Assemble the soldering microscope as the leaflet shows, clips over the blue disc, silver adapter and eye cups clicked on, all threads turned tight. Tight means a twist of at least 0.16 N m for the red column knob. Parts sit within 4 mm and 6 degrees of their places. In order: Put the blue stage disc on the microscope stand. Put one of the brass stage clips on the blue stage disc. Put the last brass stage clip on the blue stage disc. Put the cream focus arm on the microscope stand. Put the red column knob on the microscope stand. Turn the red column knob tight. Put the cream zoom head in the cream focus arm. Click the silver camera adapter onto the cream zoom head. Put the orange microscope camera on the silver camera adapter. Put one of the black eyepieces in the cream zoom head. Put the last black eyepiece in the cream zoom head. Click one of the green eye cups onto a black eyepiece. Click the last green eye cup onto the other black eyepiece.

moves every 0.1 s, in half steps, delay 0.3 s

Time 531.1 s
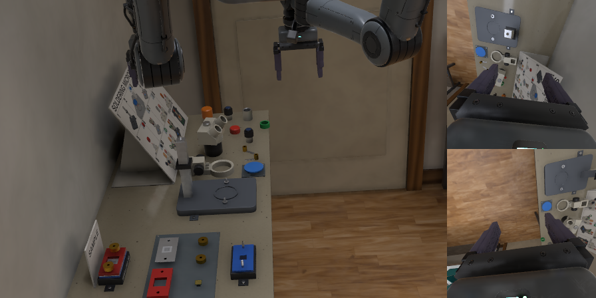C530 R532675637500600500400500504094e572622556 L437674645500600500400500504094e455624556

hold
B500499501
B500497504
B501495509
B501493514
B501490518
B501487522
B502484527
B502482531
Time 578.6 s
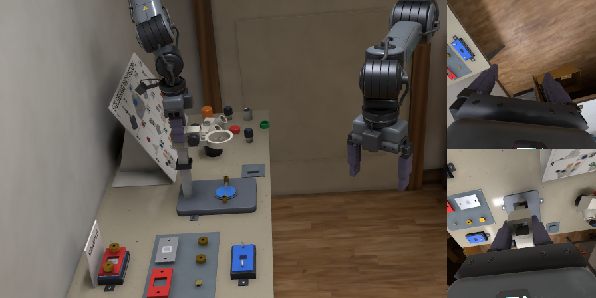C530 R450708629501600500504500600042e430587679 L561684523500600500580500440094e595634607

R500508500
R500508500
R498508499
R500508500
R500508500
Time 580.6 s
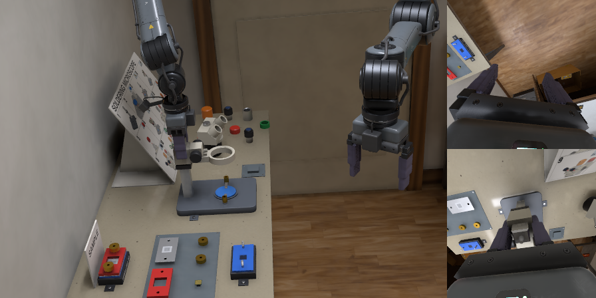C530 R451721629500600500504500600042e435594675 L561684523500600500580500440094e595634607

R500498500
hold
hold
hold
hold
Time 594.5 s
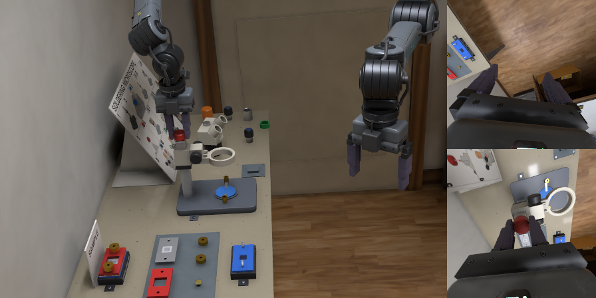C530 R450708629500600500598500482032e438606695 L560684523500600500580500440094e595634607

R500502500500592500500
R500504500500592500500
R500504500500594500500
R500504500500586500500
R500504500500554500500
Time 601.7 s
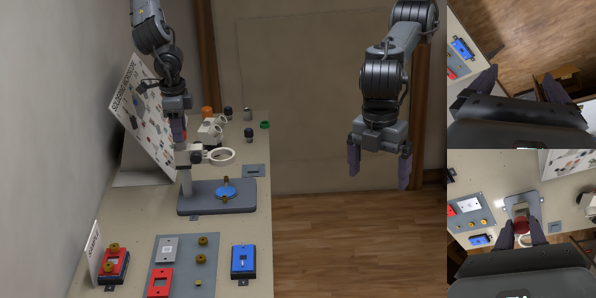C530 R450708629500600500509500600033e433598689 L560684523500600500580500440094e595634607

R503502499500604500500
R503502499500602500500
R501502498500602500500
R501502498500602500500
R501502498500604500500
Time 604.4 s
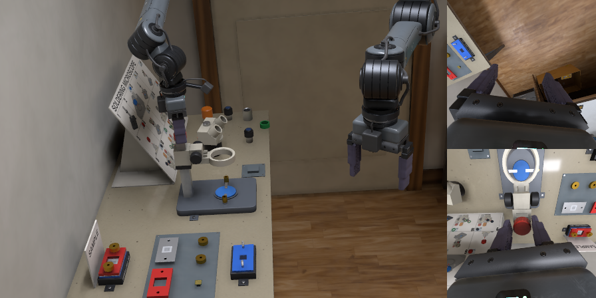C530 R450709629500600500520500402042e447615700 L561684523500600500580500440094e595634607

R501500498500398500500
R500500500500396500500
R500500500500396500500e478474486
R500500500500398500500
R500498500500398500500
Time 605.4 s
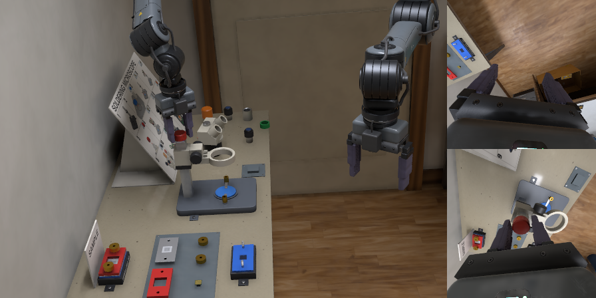C530 R450709629500600499584500554042e437604694 L560684524500600500580500440094e595634607

R499498502500398500500e486474481
R501500498500398500500
R500500500500398500500
R502500501500398500500
R500500500500396500500
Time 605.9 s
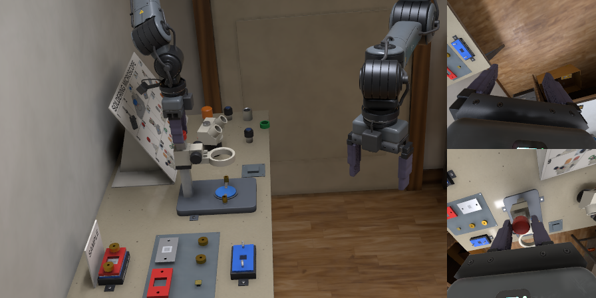C530 R450709629500600500512500599042e433598689 L560684524500600500580500440094e595634607

R499500497500396500500
R500500500500398500500
R500500500500398500500e493476476
R500500500500398500500
R500498500500398500500
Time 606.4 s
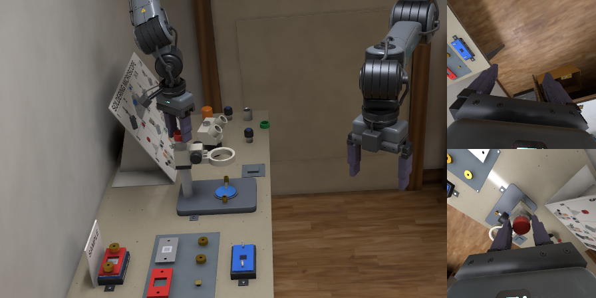C530 R450709629500600500418500557042e431592684 L560684523500600500580500440094e595634607

R500500500500398500500
R500500500500396500500
R500500500500400500500
R500500500500432500500e499480477
hold
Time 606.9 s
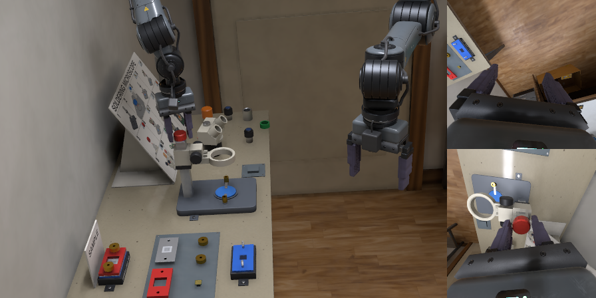C530 R450709629500600500406500465042e430586678 L560684524500600500580500440094e595634607

R500498500500496500500
hold
R498500499500500500485
hold
R500500500
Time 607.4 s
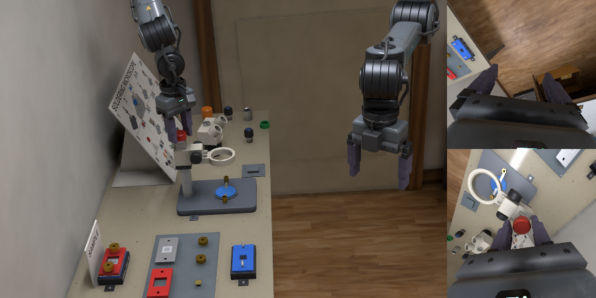C530 R450708629500600500428500431042e430582674 L560684523500600500580500440094e595634607

hold
R500500500500504500500
R500500500500536500500
R500500500500576500491
R500500500500598500500
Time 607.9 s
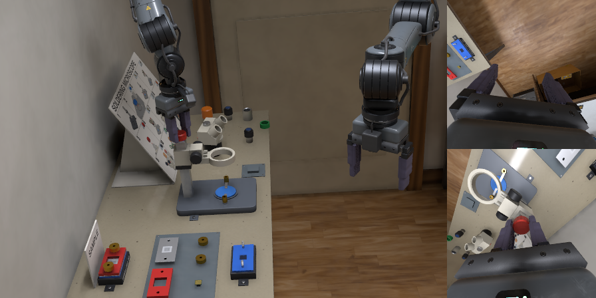C530 R450709629500600500428500431033e430582674 L561684523500600500580500440094e595634607

R500500500500602500500
R500500500500602500500
R500500500500604500500
R500500500500604500500
R500500500500602500500
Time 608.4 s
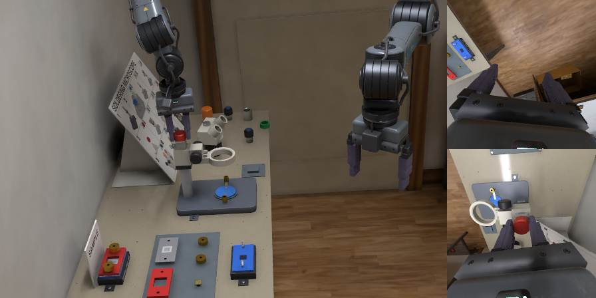C530 R450709629500600500400500500033e430587679 L561684523500600500580500440094e595634607

R500500500500602500500e506518517
R500500500500604500500
R500500500500602500500
R500500500500602500500
R500500500500602500500
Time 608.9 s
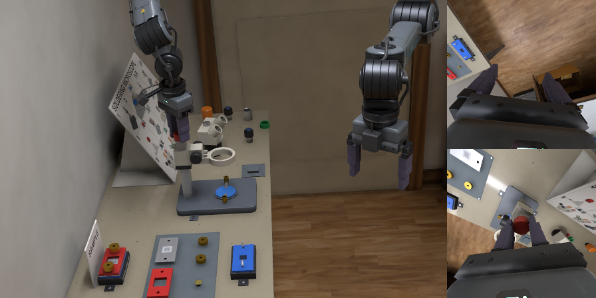C530 R450709629500600500444500583033e431593685 L560684523500600500580500440094e595634607

R500500500500604500500
R500500500500604500500e510518515
R500500500500604500500
R500500500500602500500
R500500500500602500500
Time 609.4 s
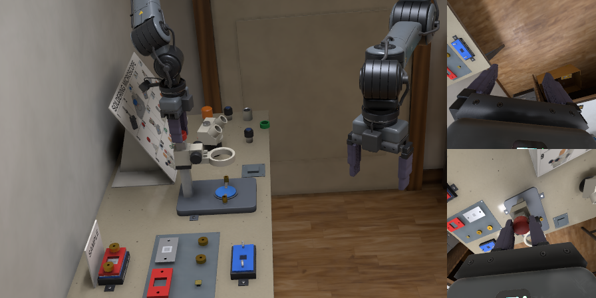C530 R450709629500600500538500593033e434600690 L561684523500600500580500440094e595634607

R500500500500602500500
R500500500500602500500e512518511
R500502500500604500500
R500502500500604500500
R500502500500602500500
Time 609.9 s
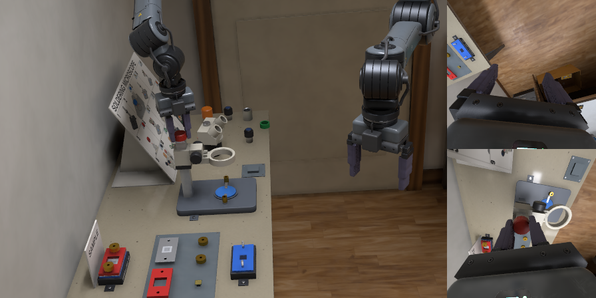C530 R450709629500600500598500521033e438605694 L561684523500600500580500440094e595634607

R500502500500602500500
R500502500500604500500
R500502500500604500500e518518508
R500502500500602500500
R498502499500600500500
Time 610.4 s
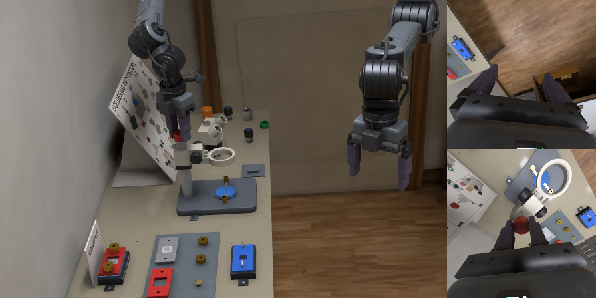C530 R450709629500600500572500431033e443611698 L561684523500600500580500440094e595634607

R498502499500568500500
R500502500500528500500
hold
hold
R500502500500498500510
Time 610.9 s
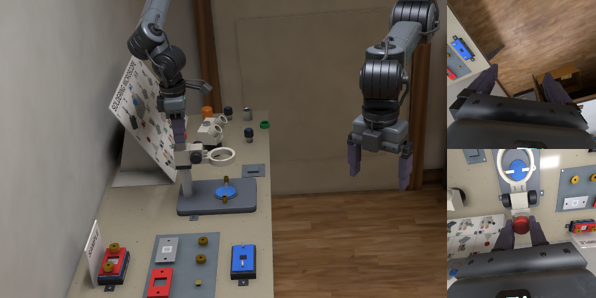C530 R450709629500600500503500400033e448616700 L561684523500600500580500440094e595634607

hold
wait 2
R500500500
hold
R498500499500496500500
R498500499500464500500
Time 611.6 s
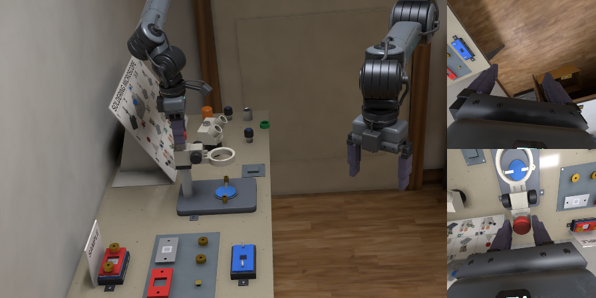C530 R450709629500600500501500400043e448616700 L560684523500600500580500440094e595634607

R500500500500424500500
R500498500500404500500
R502500501500398500500
R500500500500396500500e476474486
R500500500500398500500
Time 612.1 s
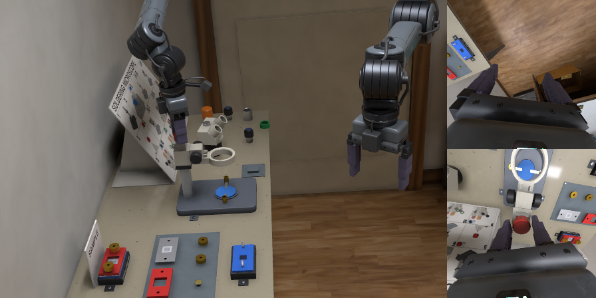C530 R450709629500600500538500408043e446615700 L560684523500600500580500440094e595634607

R498500499500398500500
R500500500500398500500
R500500500500398500500
R500500500500398500500
R502500501500396500500e482476483
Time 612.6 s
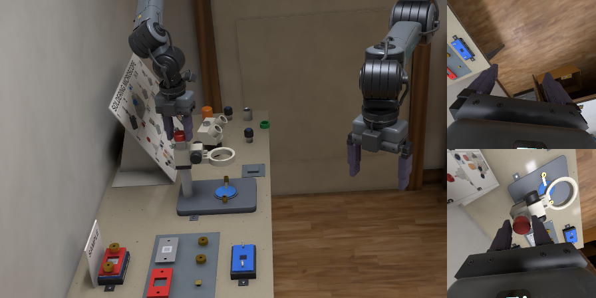C530 R450709629500600500598500480043e441608696 L561684523500600500580500440094e595634607

R500498500500396500500
R498498499500398500500
R500500500500398500500
R500500500500398500500
R500500500500398500500
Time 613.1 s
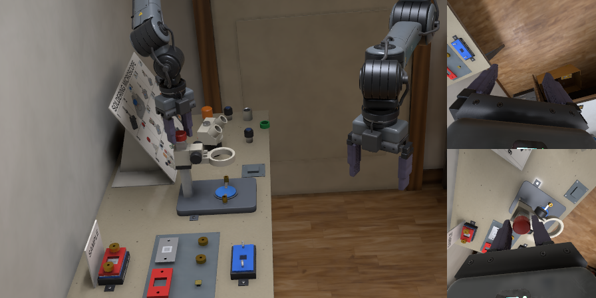C530 R450709629500600500572500570043e436602692 L560684523500600500580500440094e595634607

R500500500500398500500
R500500500500396500500e489474478
R500500500500398500500
R500500500500398500500
R502500501500396500500
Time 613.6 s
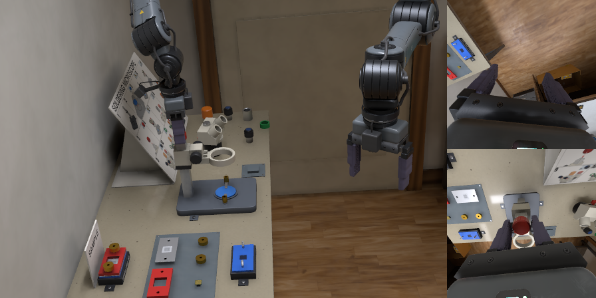C530 R450709629500600500483500599043e433597688 L560684523500600500580500440094e595634607

R501500498500396500500
R501500498500398500500
R500500500500398500500
R499498502500398500500e493472471
R498498499500398500500
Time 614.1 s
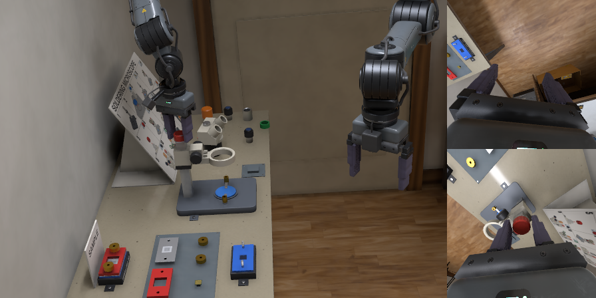C530 R450709629500600500409500541043e431591683 L560684523500600500580500440094e595634607

R499500497500396500500
R502500501500400500500
R502500501500432500500
hold
R497500501500496500500
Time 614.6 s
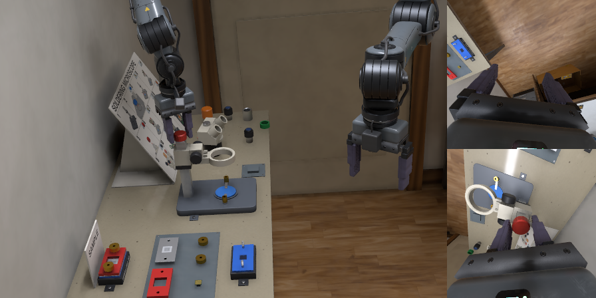C530 R450709629500600500415500448043e430584676 L560684523500600500580500440094e595634607

hold
R500500500
hold
hold
R500500500500500500484
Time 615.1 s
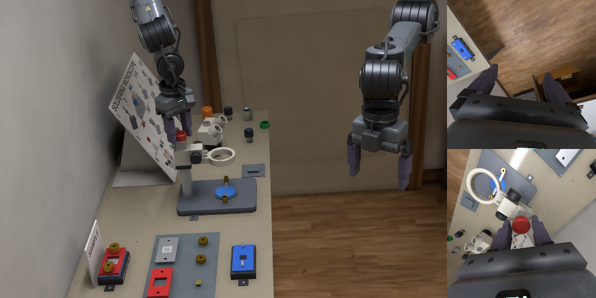C530 R450709629500600500428500431043e430582674 L560684523500600500580500440094e595634607

hold
hold
hold
hold
hold
R500500500500516500491
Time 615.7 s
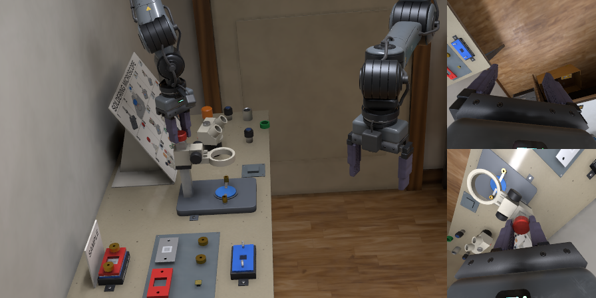C530 R450709629500600500428500431033e430582674 L560684523500600500580500440094e595634607

R500500500500556500500
R500500500500590500500
R500500500500602500500
R500500500500602500500
R500500500500602500500
R500500500500602500500
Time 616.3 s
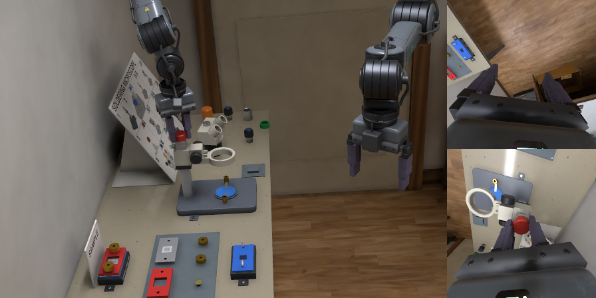C530 R450709629500600500404500472033e430585677 L561684523500600500580500440094e595634607

R500500500500602500500e506518515
R500500500500604500500
R500500500500604500500
R500500500500602500500
R500500500500602500500
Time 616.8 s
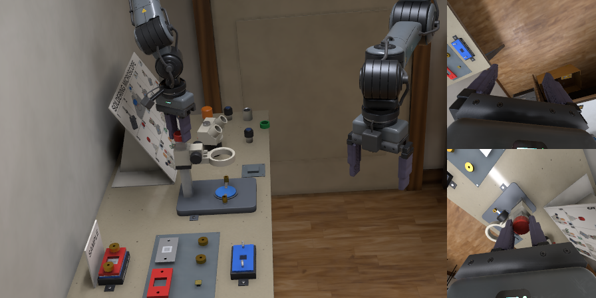C530 R450709629500600500423500563033e431591683 L561684523500600500580500440094e595634607

R500500500500604500500
R500500500500602500500
R500500500500602500500
R500500500500604500500e510518515
R500500500500604500500
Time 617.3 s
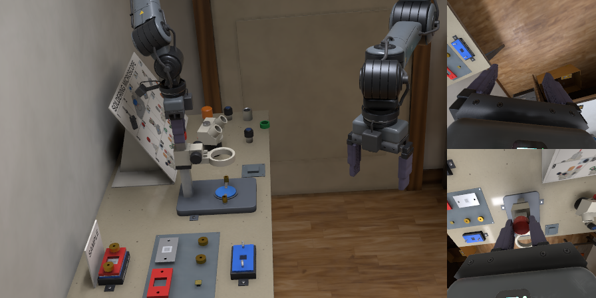C530 R450709629500600500509500600033e433598688 L561684523500600500580500440094e595634607

R500500500500602500500
R500500500500602500500
R500500500500604500500
R500500500500604500500
R500500500500602500500e513518510
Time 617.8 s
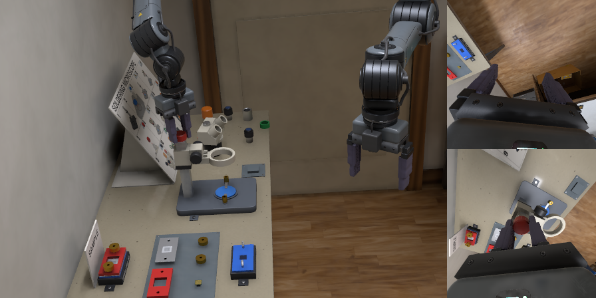C530 R450709629500600500588500548033e437603693 L561684523500600500580500440094e595634607

R500500500500602500500
R500500500500602500500
R500500500500602500500
R500500500500604500500
R500500500500604500500
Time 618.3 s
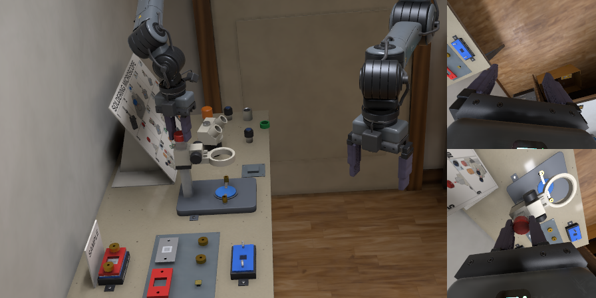C530 R450709629500600500593500463033e441609697 L560684523500600500580500440094e595634607

R500500500500602500500e521518507
R500500500500586500500
R500500500500548500500
hold
hold
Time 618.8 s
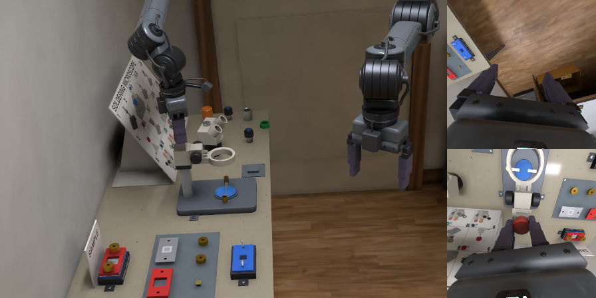C530 R450709629500600500522500402033e447615700 L561684523500600500580500440094e595634607

R500500500500500500510
hold
hold
hold
R500500500500496500500
R500500500500464500500
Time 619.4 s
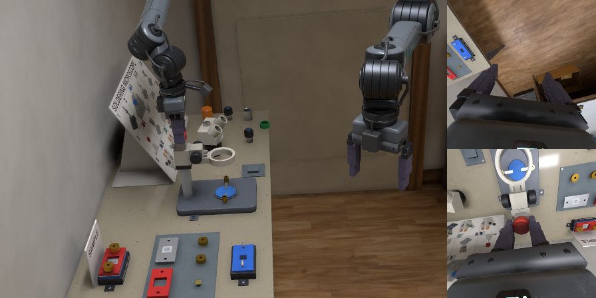C530 R450709629500600500501500400038e448616700 L560684523500600500580500440094e595634607

R500500500500424500500
R498500499500402500500
R500500500500398500500
R500500500500398500500e476476486
R500500500500398500500
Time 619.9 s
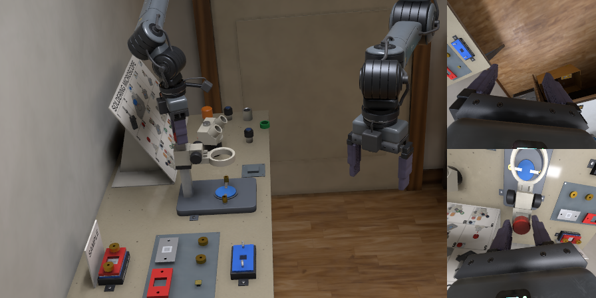C530 R450709629500600500538500407043e446615700 L560684523500600500580500440094e595634607

R498498499500398500500
R500500500500396500500
R500500500500396500500
R500500500500398500500
R500500500500398500500e482476483
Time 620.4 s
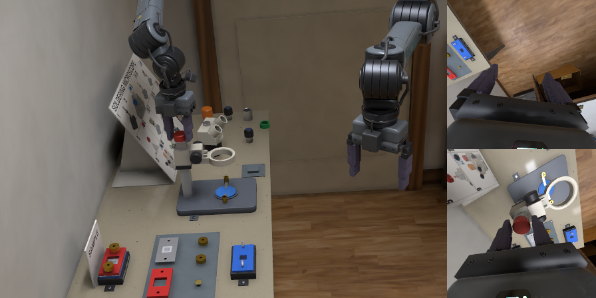C530 R450709629500600500598500479043e441609696 L560684523500600500580500440094e595634607

R500500500500396500500
R500498500500398500500
R502500501500398500500
R500500500500398500500
R500500500500398500500
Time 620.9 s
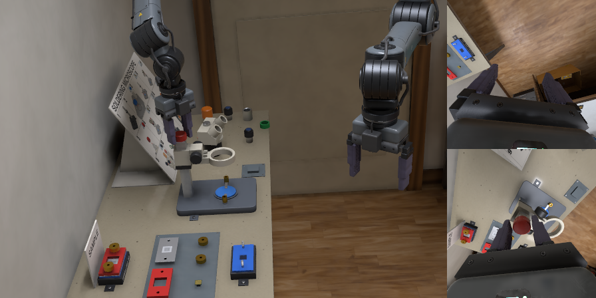C530 R450709629500600500572500570043e436603692 L560684523500600500580500440094e595634607

R500500500500398500500e488474480
R500500500500398500500
R499498497500396500500
R500500500500396500500
R500500500500398500500
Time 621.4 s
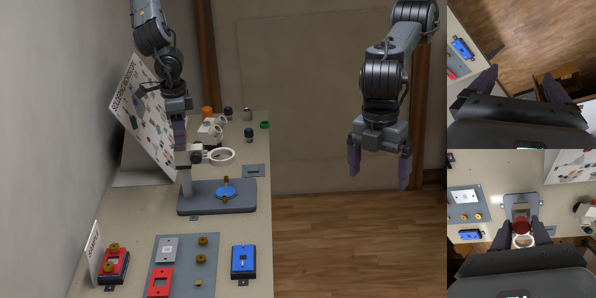C530 R450709629500600500493500600043e433597688 L561684523500600500580500440094e595634607

R502500501500398500500
R501500498500396500500
R500500500500398500500e494474474
R500498500500398500500
R500498500500398500500
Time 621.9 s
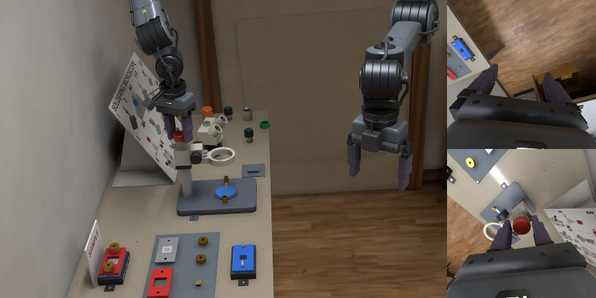C530 R450709629500600500409500541043e431591683 L560684523500600500580500440094e595634607

R500500500500398500500
R500500500501400498500
R500500500500432500500
R500500500500474500500
hold
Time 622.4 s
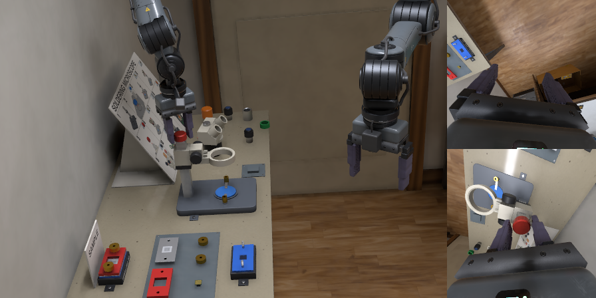C530 R450709629500600500414500448043e430585676 L560684523500600500580500440094e595634607

hold
R498500499500500500484
hold
R500500500
hold
hold
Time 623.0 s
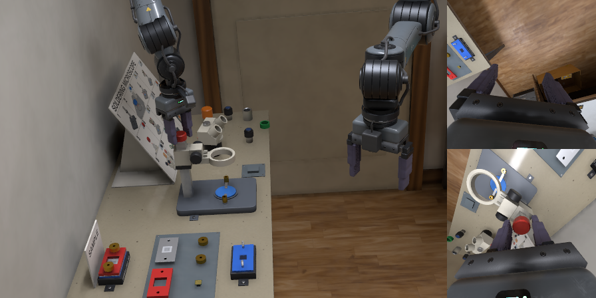C530 R450709629500600500427500431043e430583673 L560684523500600500580500440094e595634607

hold
R500500500500504500500
R500500500500538500500
R500500500500582500490
R500500500500604500500
